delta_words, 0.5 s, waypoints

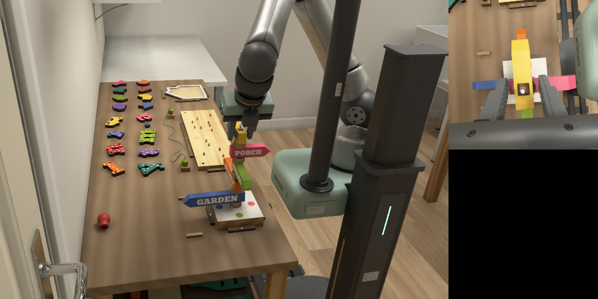R 56 440 896, -9 91 41, 98 0 22, 37. Base. Camera 679, 2 48 88, 100 -4 0

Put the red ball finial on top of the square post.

R left 22 up 65 near 23 tipnear 2 B500500500
